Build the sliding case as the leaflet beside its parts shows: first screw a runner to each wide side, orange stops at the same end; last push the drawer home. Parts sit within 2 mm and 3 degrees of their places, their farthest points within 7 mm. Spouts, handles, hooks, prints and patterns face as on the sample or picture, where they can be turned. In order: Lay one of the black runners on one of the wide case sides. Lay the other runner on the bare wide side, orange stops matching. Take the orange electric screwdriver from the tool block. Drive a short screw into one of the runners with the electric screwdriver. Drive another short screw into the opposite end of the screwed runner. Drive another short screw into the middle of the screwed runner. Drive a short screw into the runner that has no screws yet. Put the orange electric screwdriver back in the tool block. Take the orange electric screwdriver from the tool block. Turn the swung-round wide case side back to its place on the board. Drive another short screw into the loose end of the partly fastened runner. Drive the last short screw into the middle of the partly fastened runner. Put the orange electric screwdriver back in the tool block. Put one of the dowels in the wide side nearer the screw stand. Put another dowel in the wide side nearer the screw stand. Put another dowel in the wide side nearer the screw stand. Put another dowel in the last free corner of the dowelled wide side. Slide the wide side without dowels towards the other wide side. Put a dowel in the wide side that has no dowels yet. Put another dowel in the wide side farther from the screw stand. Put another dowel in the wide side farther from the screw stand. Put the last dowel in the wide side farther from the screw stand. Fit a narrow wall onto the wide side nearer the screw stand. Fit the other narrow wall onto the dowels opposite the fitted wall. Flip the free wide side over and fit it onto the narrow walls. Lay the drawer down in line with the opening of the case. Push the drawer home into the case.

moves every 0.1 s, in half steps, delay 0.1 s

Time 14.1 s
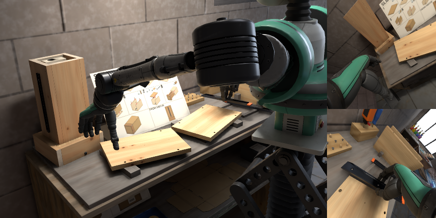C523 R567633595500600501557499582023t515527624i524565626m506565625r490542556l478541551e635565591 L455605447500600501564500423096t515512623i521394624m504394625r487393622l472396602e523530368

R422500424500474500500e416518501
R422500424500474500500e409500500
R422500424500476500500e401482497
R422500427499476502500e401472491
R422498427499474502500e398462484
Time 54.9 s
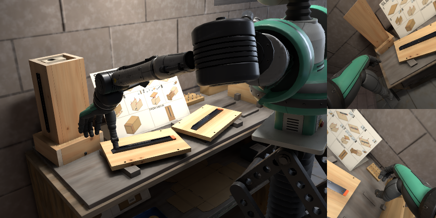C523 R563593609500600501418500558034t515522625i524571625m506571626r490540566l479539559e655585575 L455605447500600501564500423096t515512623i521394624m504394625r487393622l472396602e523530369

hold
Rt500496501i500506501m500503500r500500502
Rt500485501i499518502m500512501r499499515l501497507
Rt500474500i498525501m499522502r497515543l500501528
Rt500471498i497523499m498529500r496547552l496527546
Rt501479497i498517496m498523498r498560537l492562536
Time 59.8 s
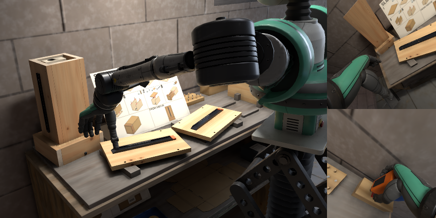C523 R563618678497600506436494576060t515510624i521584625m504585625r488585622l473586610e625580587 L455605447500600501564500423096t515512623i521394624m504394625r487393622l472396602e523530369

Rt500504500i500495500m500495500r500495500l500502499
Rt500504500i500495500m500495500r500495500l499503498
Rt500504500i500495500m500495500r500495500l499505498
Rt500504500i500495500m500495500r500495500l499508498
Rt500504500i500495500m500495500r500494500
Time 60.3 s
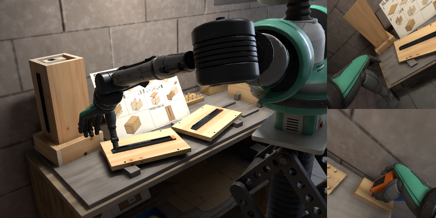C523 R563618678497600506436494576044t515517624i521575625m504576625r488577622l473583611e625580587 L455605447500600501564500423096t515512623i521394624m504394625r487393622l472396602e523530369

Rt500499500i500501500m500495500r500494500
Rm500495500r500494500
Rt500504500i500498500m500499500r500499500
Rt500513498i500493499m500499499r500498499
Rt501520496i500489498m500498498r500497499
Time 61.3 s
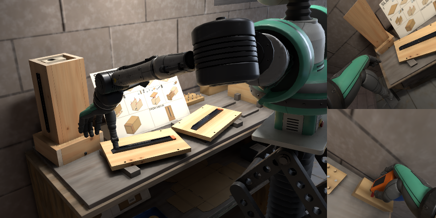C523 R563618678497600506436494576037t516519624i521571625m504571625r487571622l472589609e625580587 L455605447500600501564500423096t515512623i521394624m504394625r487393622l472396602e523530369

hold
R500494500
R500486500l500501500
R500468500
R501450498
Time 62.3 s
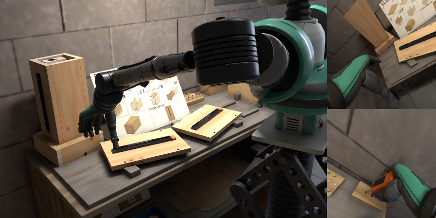C523 R563602678497600506436494576037t516519624i521571625m504571625r487571622l472588610e625575589 L455605447500600501564500423096t515512623i521394624m504394625r487393622l472396602e523530369

R482476474500498500500t499519496l500502499
R467488451500496500500
R450494431500494500500
R441496416500494500500
R436498410498494499500
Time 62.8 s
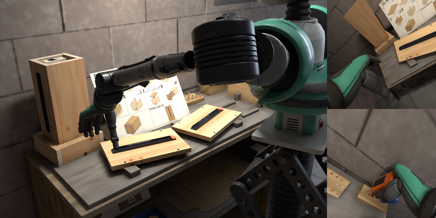C523 R558597671497600506434493575037t516519624i521571625m504571625r487571622l473587610e627576589 L455605448500600501564500423096t515512623i521394624m504394625r487393622l472396602e523530369

R434498409497492500500
R434498409497492500500e492514494
R438504414499492502500
R443514420500494500500
R457528438498496499500
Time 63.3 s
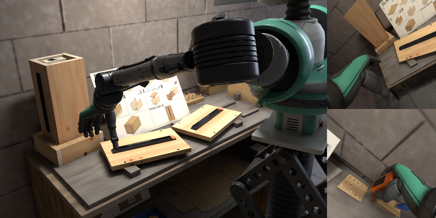C523 R541597648496600505430494571037t516519624i521571625m504571625r487571622l473586610e626581586 L455605448500600501564500423096t515512623i521394624m504394625r487393622l472396602e523530369

R474542465498496499500
R489546484
R498542496
R501526498
Rt498519496
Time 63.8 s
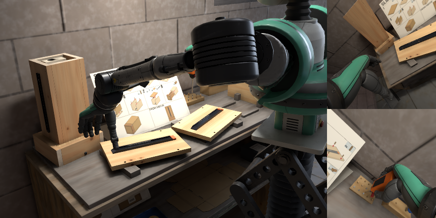C523 R532607637497600505427494569037t516519624i521571625m504571625r487571622l473586610e625586584 L455605448500600501564500423096t515512623i521394624m504394625r487393622l472396602e523530369

hold
hold
hold
hold
R502496501
hold
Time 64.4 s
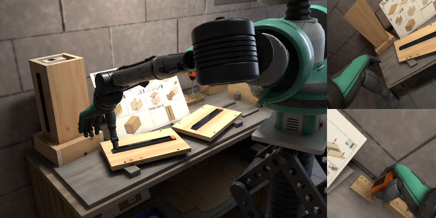C523 R532609637497600505427494569037t515519624i521571625m504571625r487571622l473587610e625587584 L455605448500600501564500423096t515512623i521394624m504394625r487393622l472396602e523530369

hold
hold
R501506498
R501514498
R501512498498500499500
hold
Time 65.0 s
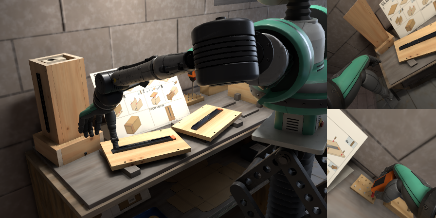C523 R533611637497600504427495569037t515519624i521571625m504571625r487571622l473587610e626587583 L455605448500600501564500423096t515512623i521394624m504394625r487393622l472396602e523530369

hold
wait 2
R498498499
R498500499
hold
R500500500
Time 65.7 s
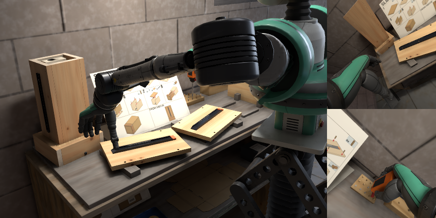C523 R532611637497600504427495569037t515519624i521571625m504571625r487571622l473587610e625587583 L455605448500600501564500423096t515512623i521394624m504394625r487393622l472396602e523530369

hold
hold
hold
R501498498
R501500498
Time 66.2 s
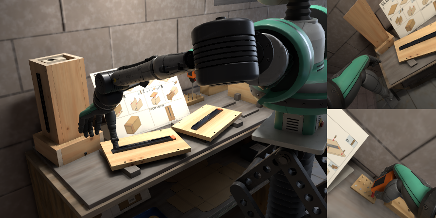C523 R532611637497600504427495569037t515519624i521571625m504571625r487571622l473587610e625587583 L455605448500600501564500423096t515512623i521394624m504394625r487393622l472396602e523530369

hold
hold
hold
R500498500t500519496i500491498r501496499
R500500500
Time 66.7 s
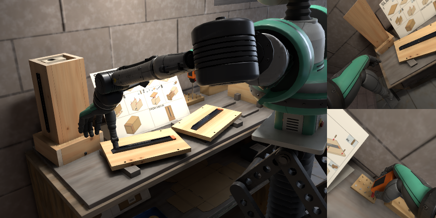C523 R533612637497600504427495569037t515519624i521571625m504571625r487571622l473588610e625587583 L455605448500600501564500423096t515512623i521394624m504394625r487393622l472396602e523530369

hold
hold
R501496498
R501490498
R500480500
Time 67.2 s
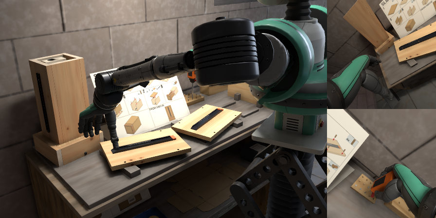C523 R533612637497600504427495569037t515519624i521571625m504571625r488571622l473588610e625588583 L455605448500600501564500423096t515512623i521394624m504394625r487393622l472396602e523530369

R500470500
R500468500
R501470498
R501478498
hold
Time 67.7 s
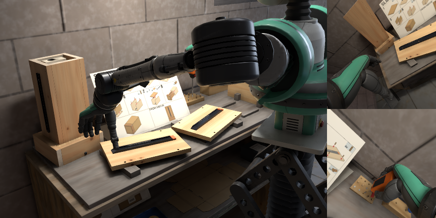C523 R532605637497600504427495569037t515519624i521571625m504571625r488571622l473588609e624586584 L455605448500600501564500423096t515512623i521394624m504394625r487393622l472396602e523530369

hold
hold
R500486487500498500500
R499474466500494500500
R496476436500488500500
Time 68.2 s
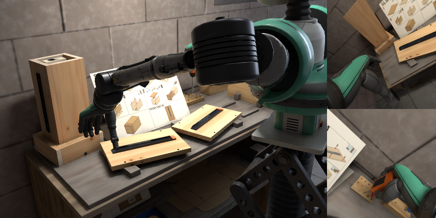C523 R532604636497600504427495568037t515519624i521571625m504571625r488571622l472588609e624585584 L455605448500600501564500423096t515512623i521394624m504394625r487393622l472396602e523530369

R496488411500482500500
R492494395500480500500
R489496390500478500500
R478498392500474500500
R467498393498472499500t501519496
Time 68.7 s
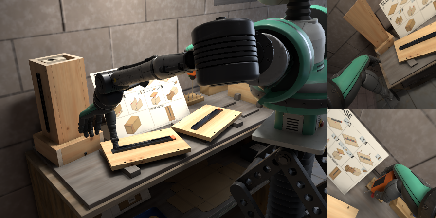C523 R530601611496600504416494555037t515519624i521571625m504571625r488571622l472588609e629587583 L455605447500600501564500423096t515512623i521394624m504394625r487393622l472396602e523530369

R453498398498472499500
R445496401499470502500
R440498405499470502500
R437498408500470500500
R436498410500470500500
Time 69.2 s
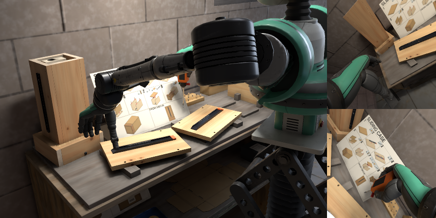C523 R518601587495600503406495534037t515519624i521571625m504571625r488571622l472588609e620591581 L455605448500600501564500423096t515512623i521394624m504394625r487393622l472396602e523530369

R437496411500468500500
R437496408500468500500
R437498408499470502500
R437498408499470502500
R437498411499470502500
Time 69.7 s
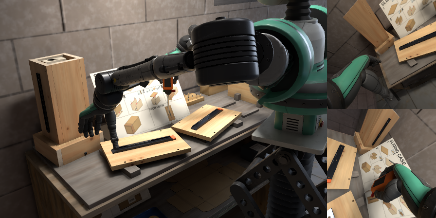C523 R500601561495600501400495503037t515519624i521571625m504571625r488571622l472589609e601593576 L455605447500600500564500423096t515512623i521394624m504394625r487393622l472396602e523530369

R436496410500470500500
R437496408500470500500
R437496408500468503500
R437498411500468503500
R437498411499470502500
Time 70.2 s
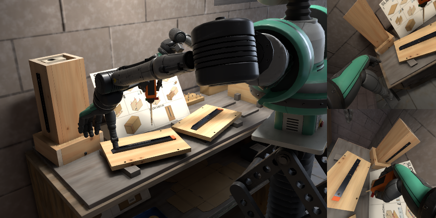C523 R483601537495600500403495475037t515519624i521571625m504571625r488571622l472589609e582591567 L455605447500600501564500423096t515512623i521394624m504394625r487393622l472396602e523530369

R436498410500470500500
R437496408499470502500
R439496409499470502500
R442498415499472502500e445446457
R448498424500474503500e449432468
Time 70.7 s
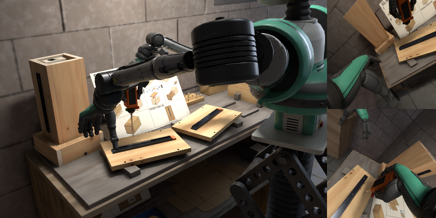C523 R468601516496600498412496452037t515519624i521571625m504571625r488571622l472589609e565583553 L455605447500600500564500423096t515512623i521394624m504394625r487393622l472396602e523530369

R455500440500480503500e459434471
R465500450499484502500e467446467
R476506466499490502500e478466473
R485510481499494502500e486482482
R493508492
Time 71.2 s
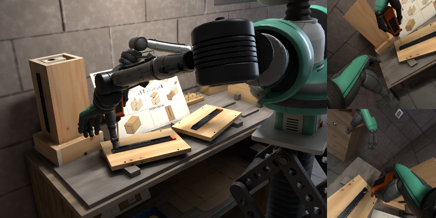C523 R457602500496600498423496437037t515519624i521571625m504571625r488571622l472589609e555568544 L455605447500600501564500423096t515512623i521394624m504394625r487393622l472396602e523530369

hold
hold
hold
R502502501500506500500
R502508501502514501500e505500514
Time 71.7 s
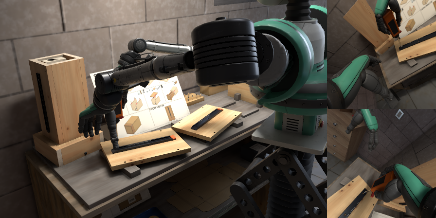C523 R456603499496600498423495437037t515519624i521571625m504571625r488571622l472589609e554568543 L455605447500600501564500423096t515512623i521394624m504394625r487393622l472396602e523530369

R503510500502516501500e504496518
R502506501500512500500e503494512
R500506500500508500500
R500502500500506500500e501492506
R501502498500504500500e499490507
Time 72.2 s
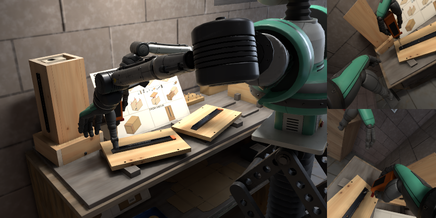C523 R456606500495600499417495445037t515519624i521571625m504571625r488571622l472589609e555568545 L455605447500600501564500423096t515512623i521394624m504394625r487393622l472396602e523530369

R502500501500504500500e498488509
hold
Rt499519496r500497499
hold
hold
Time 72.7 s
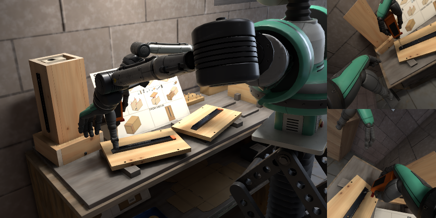C523 R456606500495600499415495447037t515519624i521571625m504571625r488571622l472589609e555566547 L455605447500600501564500423096t515512623i521394624m504394625r487393622l472396602e523530369

hold
R500496500
R500492503e499488504
hold
hold
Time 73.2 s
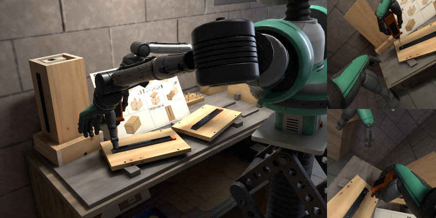C523 R456605500495600499415495447037t515519624i521571625m504571625r487571622l472589609e555565547 L455605447500600501564500423096t515512623i521394624m504394625r487393622l472396602e523530369

hold
R501498496500496500500
R502500494498494499500e497492498
R501500496498498499500e499488502
R500502500500504500500e499488504
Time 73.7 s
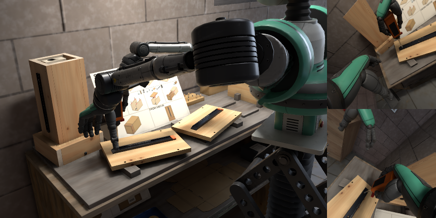C523 R456606499495600498417495445037t515519624i521571625m504571625r487571622l472589609e555564547 L455605447500600501564500423096t515512623i521394624m504394625r487393622l472396602e523530369

Re499490504
hold
hold
hold
hold
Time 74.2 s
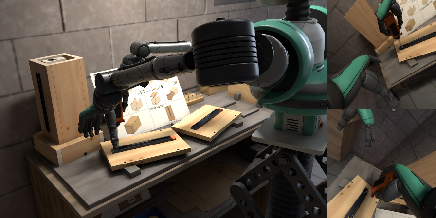C523 R456606499495600498416495447037t515519624i521571625m504571625r487571622l472589609e555562548 L455605447500600501564500423096t515512623i521394624m504394625r487393622l472396602e523530369

R502500501500508500500e501490506
R502502501500516500500e501486508
R500502500500524500500
R498500499500530500500
R498500499500534500500
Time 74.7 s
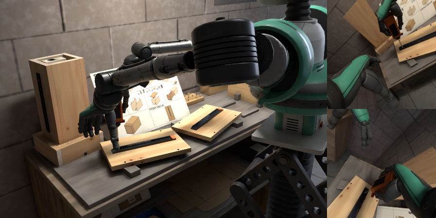C523 R456607499495600499411495456037t515519624i521571625m504571625r487571622l472589609e555560549 L455605447500600501564500423096t515512623i521394624m504394625r487393622l472396602e523530369

R497500500500536500500
R498500499500536500500e495484494
R498500499500534500500
R498498499500528500500
R498500499500522500500
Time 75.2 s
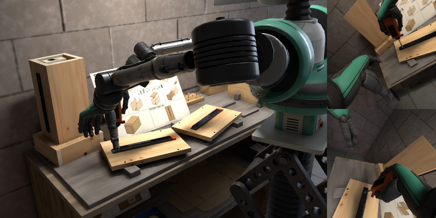C523 R455606499495600500401495488037t515519624i521571625m504571625r487571622l472589609e554557548 L455605447500600501564500423096t515512623i521394624m504394625r487393622l472396602e523530369

R498500499
R498500496
hold
R500500500500500500500
hold
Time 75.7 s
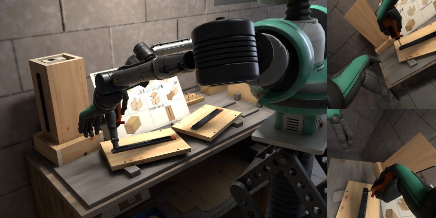C523 R455606499495600501400495495037t515519624i521571625m504571625r487571622l472589609e553556546 L455605447500600501564500423096t515512623i521394624m504394625r487393622l472396602e523530369

hold
R502498501501506498500
R502496504501514498500
R500496503500522500500
R499498502500528500500
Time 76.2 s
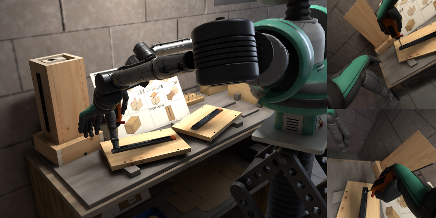C523 R455606499495600501400495502037t515519624i521571625m504571625r487571622l472589609e553556546 L455605447500600501564500423096t515512623i521394624m504394625r487393622l472396602e523530369

R498498499500534500500
R497498500500538500500
R497498500500536500500
R499498502500534500500e490490470
R500498500502528501500
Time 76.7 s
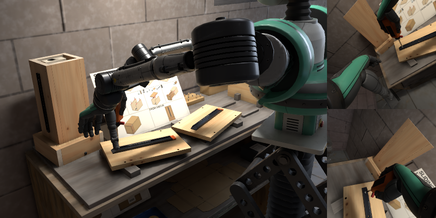C523 R454606499496600502405495532037t515519624i521571625m504571625r487571622l472589609e551555540 L455605447500600501564500423096t515512623i521394624m504394625r487393622l472396602e523530369

R500498500502522501500
R500498503
R503498502
R503498502501500498500
hold
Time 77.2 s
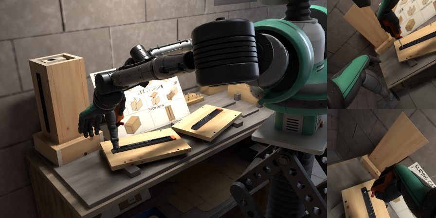C523 R454606500495600503410494544037t515519624i521571625m504571625r487571622l472589609e550554536 L455605447500600501564500423096t515512623i521394624m504394625r487393622l472396602e523530369

hold
hold
R500498500500498500500
R501496498500484500500t501519496m501495498r500497499
R501494496500470500500
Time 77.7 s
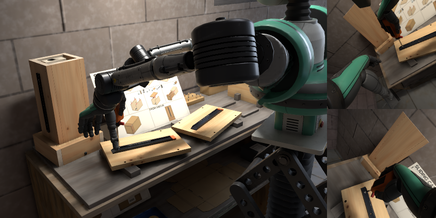C523 R454606500496600504410495543037t515519624i521571625m504571625r487571622l472589609e550554536 L455605447500600501564500423096t515512623i521394624m504394625r487393622l472396602e523530369

R501494498500462500500
R503496500500460500500
R504498498500460500500
R504498498500460500500e511502529
R504498501498460499500
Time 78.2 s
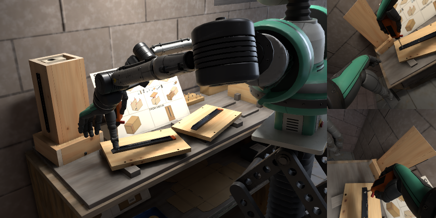C523 R454606499495600502401495513037t515519624i521571625m505571625r487571621l472589609e552555543 L455605448500600501564500423096t515512623i521394624m504394625r487393622l472396602e523530369

R504496501498460499500
R504498501500460500500
R504498501500462500500
R504498501500462500500
R503498500500460500500
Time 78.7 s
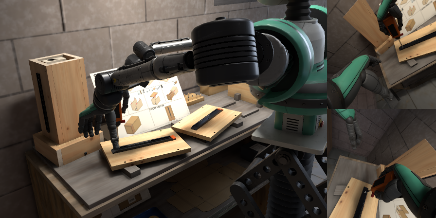C523 R456606499496600500404496474037t515519624i521571625m505571625r487571621l472589609e554557548 L455605447500600501564500423096t515512623i521394624m504394625r487393622l472396602e523530369

R503498502500460500500
R504498501500460500500e498498499
R503498502500460500500e495490494
R502498501500464500500e496488489
R503496500500484500500
